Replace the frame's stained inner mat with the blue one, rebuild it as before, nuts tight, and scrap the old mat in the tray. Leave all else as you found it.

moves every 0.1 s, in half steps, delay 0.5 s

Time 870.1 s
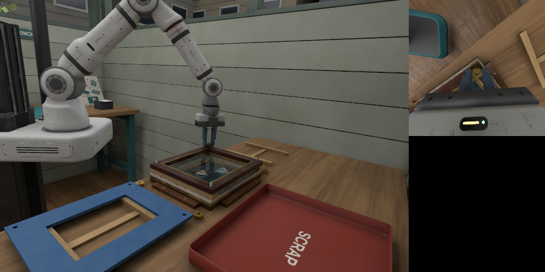C514 R507569480500600500590500543023e445441473

hold
hold
hold
R498500502500550500510
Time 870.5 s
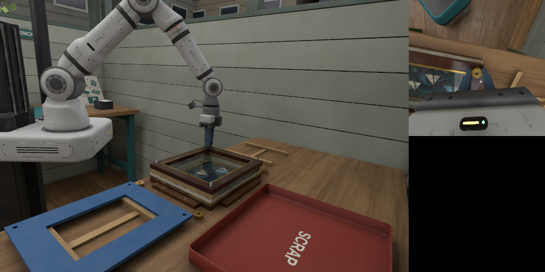C514 R507569480500600500530500596023e445441473

R498500502500600500508
R498500502500624500500
R498500500500626498500
R500498498500624498500
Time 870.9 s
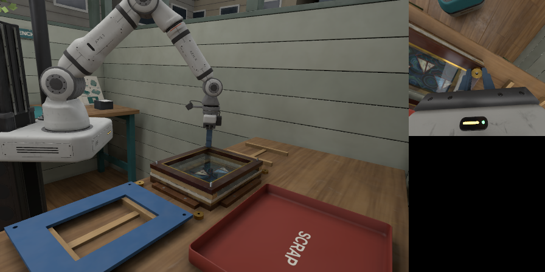C514 R507569481500600500509500600023e445441473

R500498500502622500500
R500500500502624500500
R500500500500624500500
R500500500500624502500
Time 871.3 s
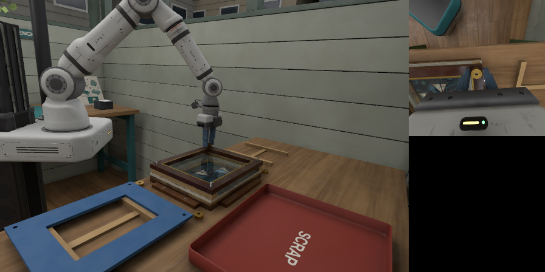C514 R507569481500600500569500572031e445441473

R500500500500624500500
R500500500500624500500
R498498500502622500500
R500500500502622500500
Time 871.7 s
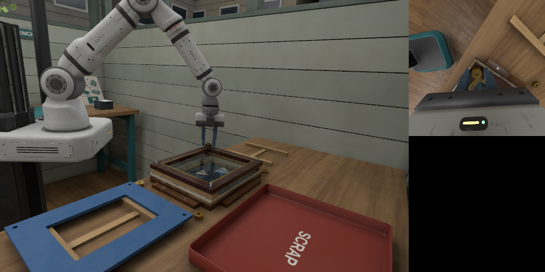C514 R507569481500600500600500491031e445441473

R500500500500624500500
R500500500500624500500
R500500500500624500500
R500500500502624500500
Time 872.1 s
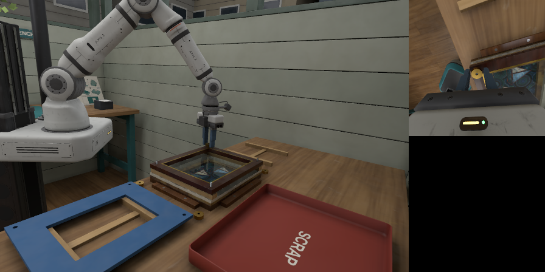C514 R507569481500600500545500411031e445441473

R500500500502624500500
R498498500500624500500
R498498500500624500500
R500500500500622500500
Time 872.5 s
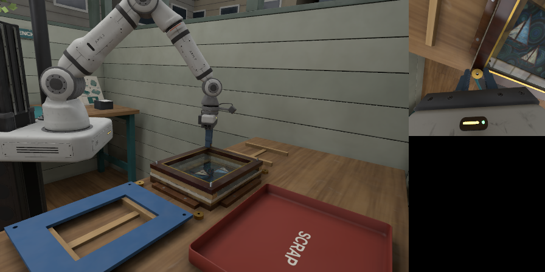C514 R507569481500600500469500405031e445441473

R500500500500622500500
R500500500500624500500
R500500500500608500489
R500500500500524500500
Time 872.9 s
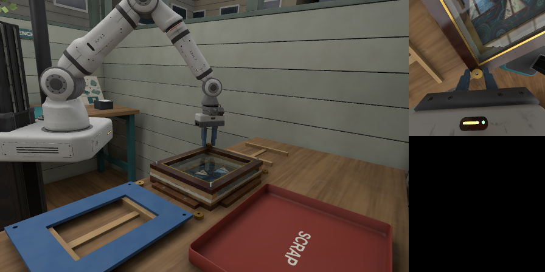C514 R507569481500600500406500465031e445441473

R500500500500434500500
R500498500500386498500
R500498500500376498500
R500498500500376500494
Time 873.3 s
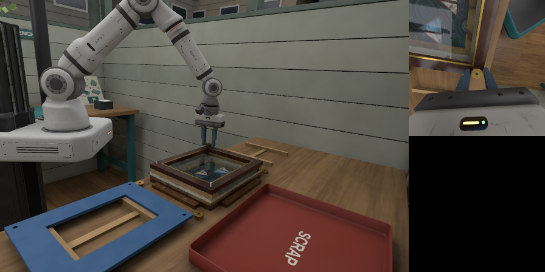C514 R507569481500600500418500557031e445441473

R500498500500376500500
R500498500500376500500
R500498500498376500500
R500498500498376500500
